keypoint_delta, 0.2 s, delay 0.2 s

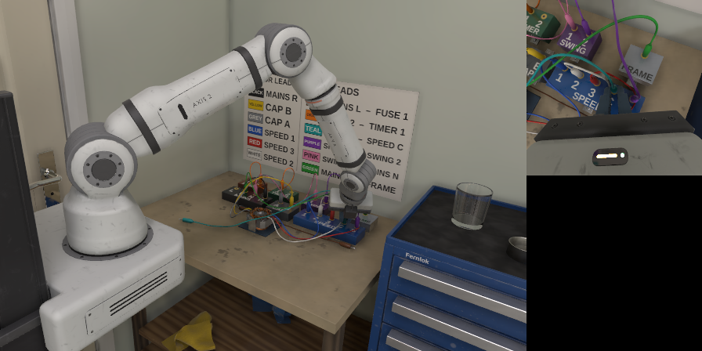R 256 551 1097, 5 82 57, 99 1 -10, 11. Base. Camera 602, 1 36 93, 100 -3 0

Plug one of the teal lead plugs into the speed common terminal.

R500496499486501501513501498 B500500500
